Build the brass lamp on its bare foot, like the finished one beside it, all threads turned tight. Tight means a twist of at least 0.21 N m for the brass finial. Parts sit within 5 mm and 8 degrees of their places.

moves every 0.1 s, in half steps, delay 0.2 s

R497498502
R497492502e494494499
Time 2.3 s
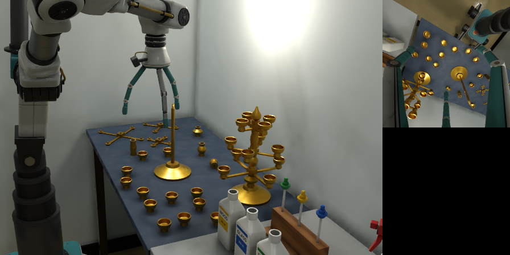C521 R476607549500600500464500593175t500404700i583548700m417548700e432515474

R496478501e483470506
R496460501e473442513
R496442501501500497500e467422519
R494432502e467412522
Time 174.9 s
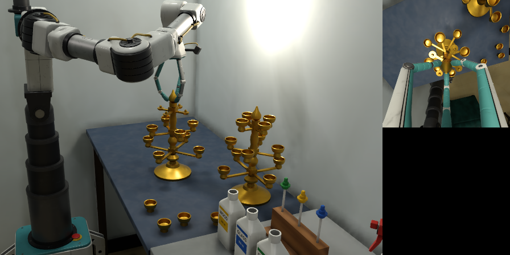C521 R487611604500600500447500415027t500480699i517510699m483511699e463560522

R498496504499656498500
R498496504500656500500e495496492
R498496504502656499500
R498496504502654499500i487494495m508490496
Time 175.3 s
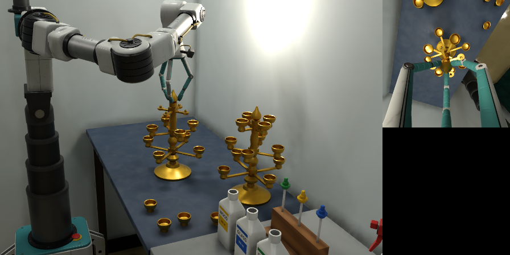C521 R487611604500600500402500482027t500480699i517510699m483511699e463560523

R498496504500654500500
R498496504500654500500
R498496504500654500500
R499496503500650500500
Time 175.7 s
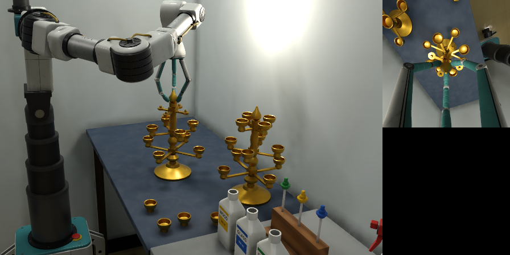C521 R486611604500600500421500561027t500479699i517509699m483510699e463560522

R499496503500622500500
R498496501500590500500t500507497i491496497m507494497
R498496501500552500500t500502499i497499499m502498499
Rt500499500i501500500m499500500
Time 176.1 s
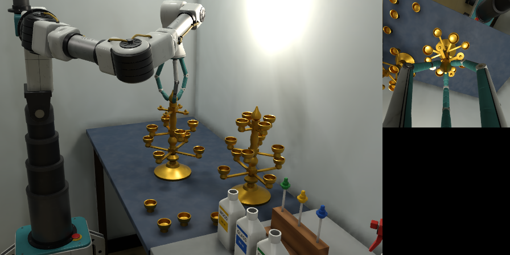C521 R487611605500600500484500599027t500479699i517509699m483509699e463560523

Ri501501500m499500500
R497496502500504500500t500498500i501501500m498501500
Rt500498500i501501500m498501500
Rt500498500i501501500m498501500
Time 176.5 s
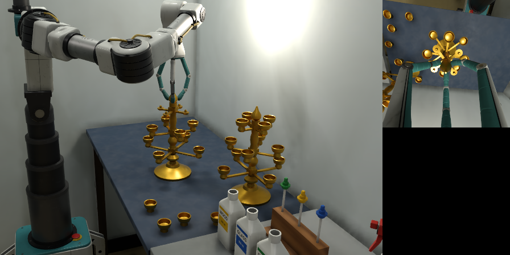C521 R487611605500600500500500600031t500477699i519510699m481510699e463561523

Ri502502500m498501500
R497498502499492498500i502502500e496494493
R497498499499454498500i502501500e495492492
R497498499500408500500m499501501
R497498499500374500500i501500501
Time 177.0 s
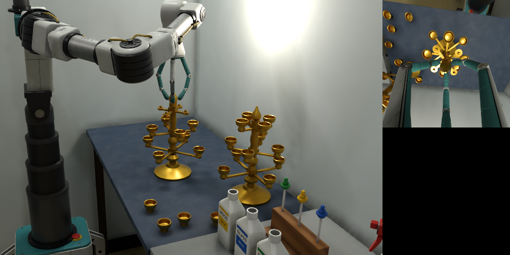C521 R487611605500600500500500600036t500475699i521512699m479512699e463560523

R497496502500356500500t500499500
R497496502500350500500
R497496502500346500500
R497498502500346500500
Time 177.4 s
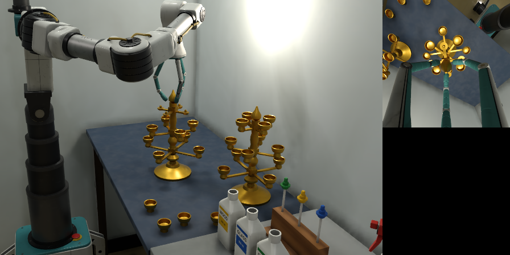C521 R487611604500600500447500585039t500475699i522513700m478513700e463560522

R497498502499346498500e496496493
R497498502499346498500
R497498502499346498500
R498498501500346500500
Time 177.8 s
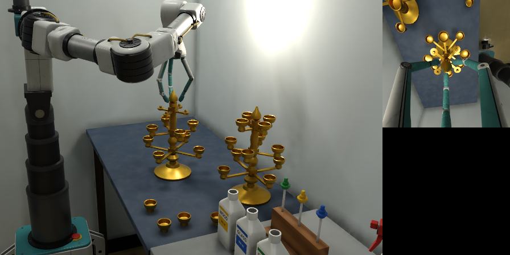C521 R487611605500600500402500517039t500474699i522513700m478513700e463560522

R498498501500346500500
R498496501500346500500
R496496501500346500500
R496498501500346500500
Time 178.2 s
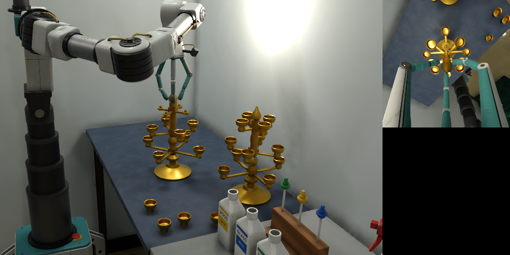C521 R487611605500600500421500439039t500474699i522513700m478513700e463560522

R497498502500346500500e496494493
R497498502500344500500
R498496501500344500500
R498496501500346500500
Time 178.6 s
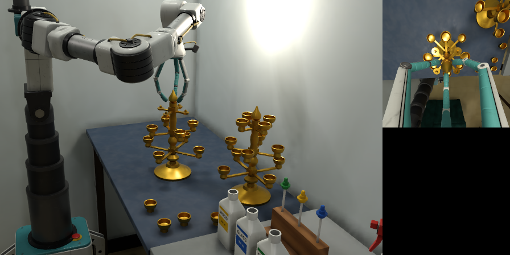C521 R487611605500600500492500400039t500474699i522513700m478513700e463560522

R498498501500346500500
R497498502500346500500
R497498502499346498500
R497498502499346498500
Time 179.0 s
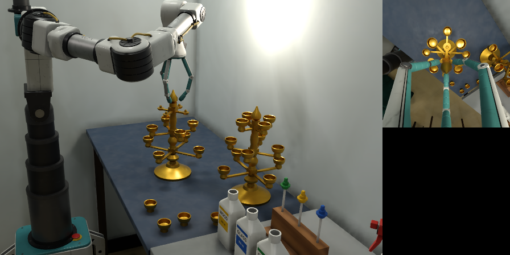C521 R487611605500600500569500428039t500474699i522513700m478513700e463560522

R496498501500346500500
R496498501500346500500e493496490
R498498501500350500500
R498498501500378500500
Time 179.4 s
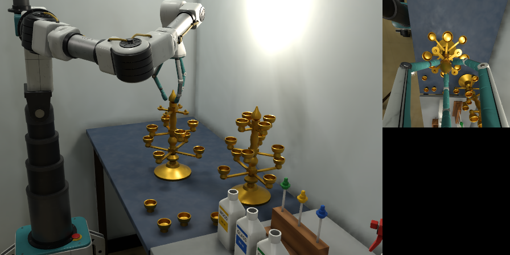C521 R487611605500600500600500503039t500474699i522513700m478513700e463560523

R497498502500410500500
R497498502500448500500
hold
hold
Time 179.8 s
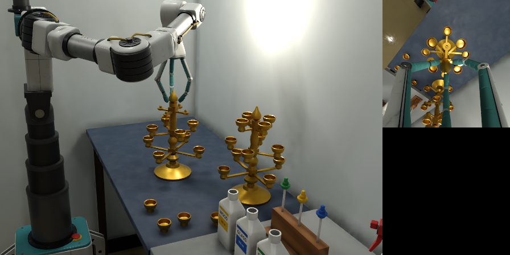C521 R487611605500600500574500567039t500474699i522513700m478513700e463560522

hold
hold
hold
Rt500504501i495497500m505497500
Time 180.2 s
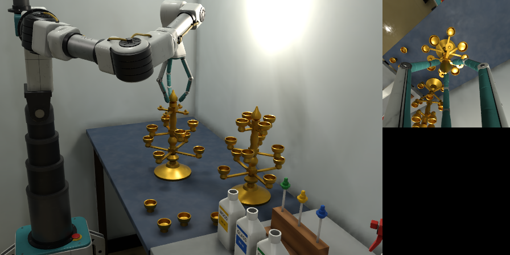C521 R487611605500600500566500575039t500474699i522513700m478513700e463560522

hold
Rt500505500i496498500
Rt500503499i496498499m504498499
Rt500506498i493496497m508495497
Rt500505498
R498498501500524500500t500506498i493496497m509495497
R498498501500568500500t500507498i492496498m510494497
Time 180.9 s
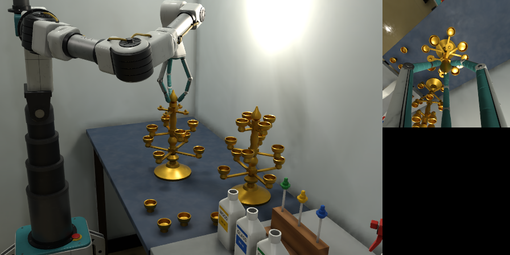C521 R487611605500600500567500575029t500478700i517509699m482511700e463560522

R497496502500610500500
R497496502500636500500i491497497m508494497
R497498502500648500500
R497498502500652500500e496496493
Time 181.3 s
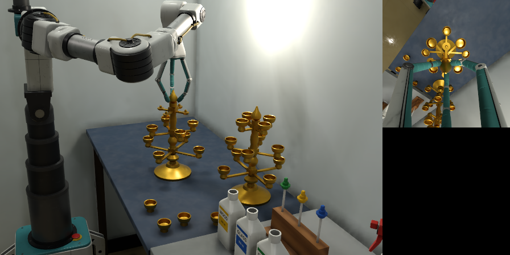C521 R487611605500600500584500554028t500479699i517509699m483511699e463560522

R497496502500654500500
R497496502500654500500m509492497
R497496502500656500500
R497496502500656500500i491496497m510492496
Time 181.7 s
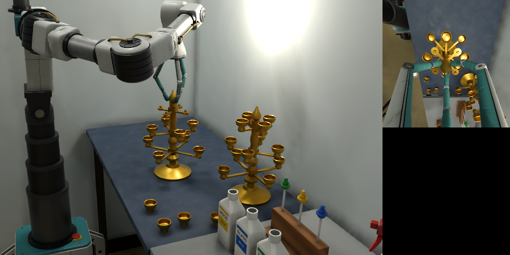C521 R487612605500600500597500476028t500479699i516509699m482511699e463560522

R495496503500654500500t500507498i489495497m511491496
R495496503500654500500t500508498i488494496m513490495
R495496503502654499500i487493496e493494490
R495496503502654499500m513489495
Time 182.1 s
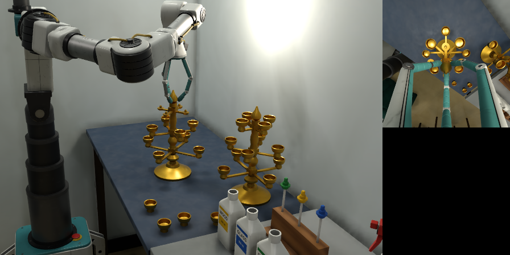C521 R487612604500600500547500412027t500480699i516510699m482511699e463560523

R495496503500654500500
R495496503500654500500i486493495
R496496505500656500500
R496496505500656500500
